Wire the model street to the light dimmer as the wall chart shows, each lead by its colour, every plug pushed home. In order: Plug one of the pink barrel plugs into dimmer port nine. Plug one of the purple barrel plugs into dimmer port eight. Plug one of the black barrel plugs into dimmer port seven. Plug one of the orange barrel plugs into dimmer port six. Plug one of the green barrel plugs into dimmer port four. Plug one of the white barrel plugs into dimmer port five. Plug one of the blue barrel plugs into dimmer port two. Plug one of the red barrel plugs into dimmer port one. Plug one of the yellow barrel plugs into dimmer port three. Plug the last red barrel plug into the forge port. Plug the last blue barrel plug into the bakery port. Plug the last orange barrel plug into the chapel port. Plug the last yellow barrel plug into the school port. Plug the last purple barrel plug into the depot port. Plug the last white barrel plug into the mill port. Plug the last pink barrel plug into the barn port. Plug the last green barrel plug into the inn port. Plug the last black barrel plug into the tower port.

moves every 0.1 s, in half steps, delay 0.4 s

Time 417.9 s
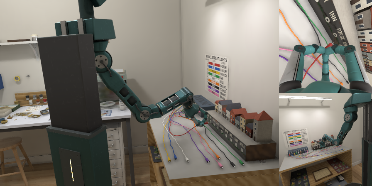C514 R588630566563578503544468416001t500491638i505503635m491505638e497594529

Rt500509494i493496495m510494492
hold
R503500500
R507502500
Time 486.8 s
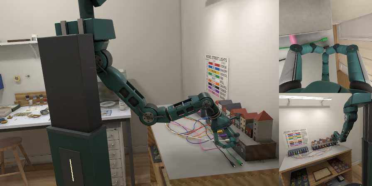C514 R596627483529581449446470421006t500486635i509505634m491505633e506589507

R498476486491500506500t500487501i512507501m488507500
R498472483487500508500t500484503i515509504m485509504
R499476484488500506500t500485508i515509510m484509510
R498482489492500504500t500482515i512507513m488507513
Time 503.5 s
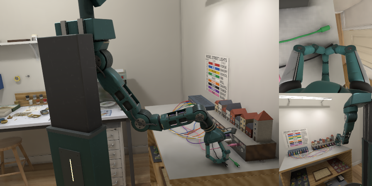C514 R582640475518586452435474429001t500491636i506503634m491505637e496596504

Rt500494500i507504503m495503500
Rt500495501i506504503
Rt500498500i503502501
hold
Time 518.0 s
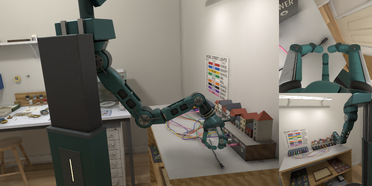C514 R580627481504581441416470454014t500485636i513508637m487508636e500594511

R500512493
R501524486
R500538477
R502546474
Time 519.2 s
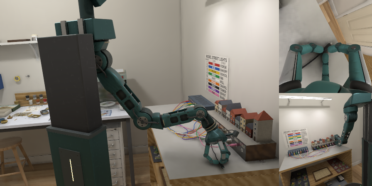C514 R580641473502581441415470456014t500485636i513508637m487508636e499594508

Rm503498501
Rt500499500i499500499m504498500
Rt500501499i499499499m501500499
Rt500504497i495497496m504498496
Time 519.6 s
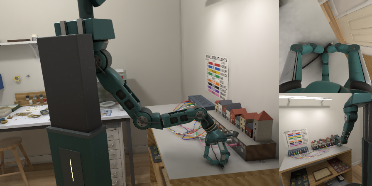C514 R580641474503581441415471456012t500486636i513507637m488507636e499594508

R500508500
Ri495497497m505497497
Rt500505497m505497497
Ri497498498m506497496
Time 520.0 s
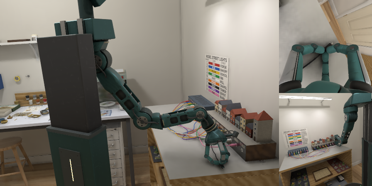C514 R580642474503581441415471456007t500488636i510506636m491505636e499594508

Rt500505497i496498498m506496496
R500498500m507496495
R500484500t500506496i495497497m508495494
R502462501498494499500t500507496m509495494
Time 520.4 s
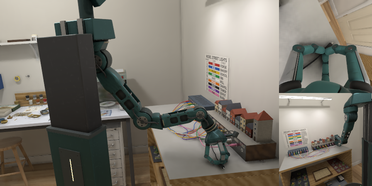C514 R580642474503581441415471456002t500489636i506504633m491505636e499594508

R502442504498484499500
R504442508498472499500i495497497
R506458509498458499500t500508495i494496496m510494493
R509476512500450500500t500509494i492496495m511494491
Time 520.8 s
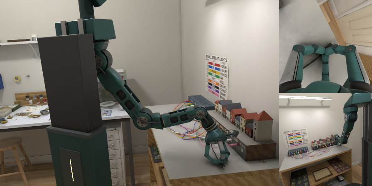C514 R580639474503581441416470455001t500490636i506503633m491505636e499595508

R510486513500448500500t500510493i491495493m513493490
R509490512498446499500i490494492m513492489
R509492512498446499500
R509494512498448499500t500511492
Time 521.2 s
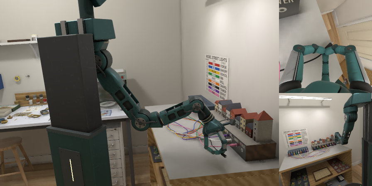C514 R582629475518580443429471436001t500490637i505503634m491505637e497596507

R512496511498448499500
R510500510498448499500
R510500510500446500500
R512502511500446500500
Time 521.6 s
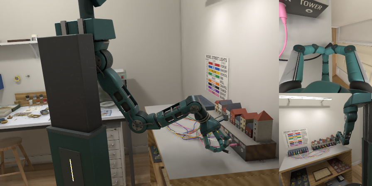C514 R585627479540580454460471413001t500490637i505503634m491505637e494597504

R512506511498448499500
R513508510498448499500
R516510512500448500500
R523512510500452500500
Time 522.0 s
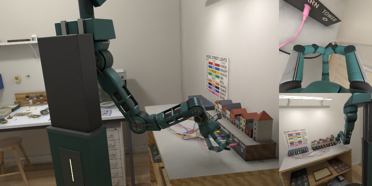C514 R587627481554579470492470405001t500490637i505503634m491505637e494596500

R531518509498462499500
R535520507498476499500t500509493i492495494m512493490
R532520504500490500500t500508494i493496495m511494492
R522514504t500509493i492495494m512493490
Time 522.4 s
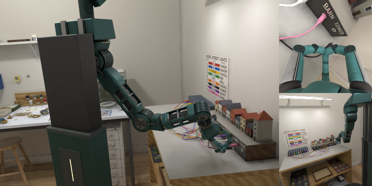C514 R590628484562578493528469409001t500490637i505503634m491505637e499592496

Rt500510493i491495493m513492490
Rt500509493i492495494m512493490
Rt500508494i494496495m510494492
hold
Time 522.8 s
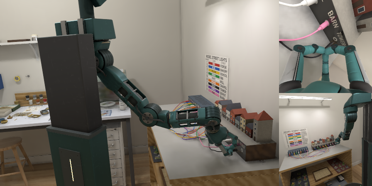C514 R598633486563578505545469417001t500490637i505503634m491505637e507585492

R503500500
R508500499
R514500498
R514500501
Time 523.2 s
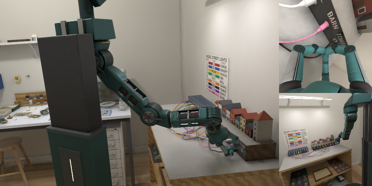C514 R598633486563578505545469416001t500490637i505503634m491505637e508584492

R514500501
R516496502
R520494503i493496495m511494492
R526494502t500509493i492495494m512493490
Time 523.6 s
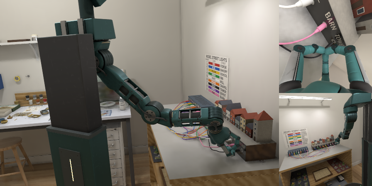C514 R600633486563578505545469416001t500490637i505503634m491505637e510582492

R527494501t500510493i491495493m513492489
Rt500511492i490494493m514492488
R512500501
R503500500
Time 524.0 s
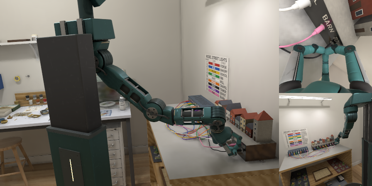C514 R602633487562578505545469416001t500490637i505503634m491505637e513579492

R497500500
R493502500
Rt500510493i492495494m512493490
R493502500t500508495i494496496m510494492
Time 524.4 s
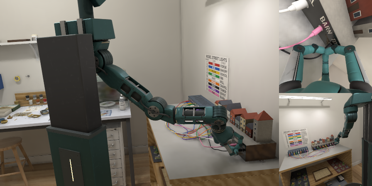C514 R603633487562578505545469416001t500490637i505503634m491505637e514578491

Rt500509494i492496495m512493491
R496500499t500510493i491495493m513492489
Rt500511492i490494492m514492488
hold
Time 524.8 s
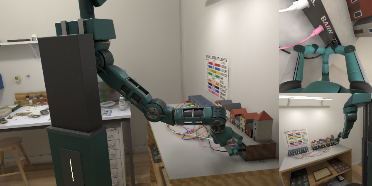C514 R603633487563578505545469416001t500490637i505503634m491505637e513580492

Rt500510493i491495493m513493489
Rt500504496i498499497m506496494
Rt500497499i505503501m498501498
Rt500494499i508505502m496503499
Rt500494499m495503499
Rt500496500
Rt500499500
hold
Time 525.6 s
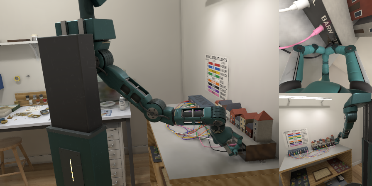C514 R603633487563578505545469416003t500489636i507504634m491505636e512580492

R498492499
R493478500m501500500
R481460498501500496500t500495500i506503500m496503500
R460446497501500488500t500489500i510506500m491505500
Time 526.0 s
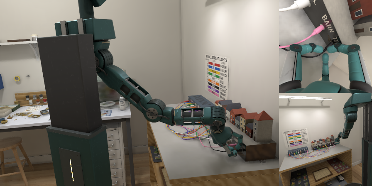C514 R602633487563578505545469416014t500484636i512507636m486508636e512580492

R438440496500500480500t500484502i514508500m486508501
R421440495502500471500t500487502i512507502m488507502
R414442495503500467500
R414444495504500465500t500497500
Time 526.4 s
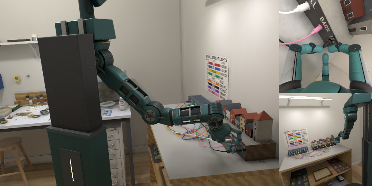C514 R600627486565576505544468416019t500482636i515509636m485509636e510582492

R425452496503500470500i501501500
R440462497501500476500
R461474498500500483500
R483488500
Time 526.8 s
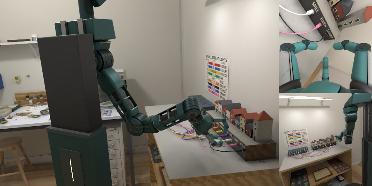C514 R583613485579561506536460416049t500467638i528516638m472516638e492596494

hold
hold
hold
hold
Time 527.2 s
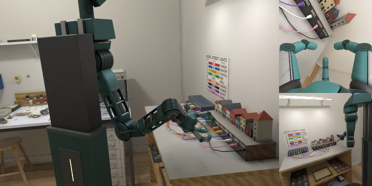C514 R572606484588547506530456415050t500467638i529517638m471517638e478603497

hold
hold
hold
hold
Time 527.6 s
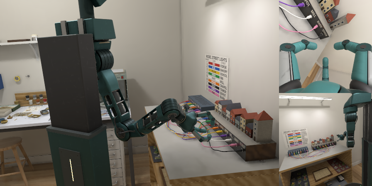C514 R572606484588547506530456415050t500467638i529517638m471517638e478603497

hold
hold
hold
hold
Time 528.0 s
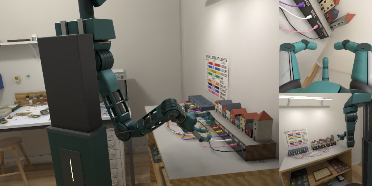C514 R572606484588547506530456415050t500467638i529517638m471517638e478603497

hold
hold
hold
hold
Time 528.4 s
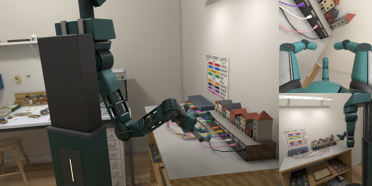C514 R572606484588547506530456415050t500467638i529517638m471517638e478603497

done
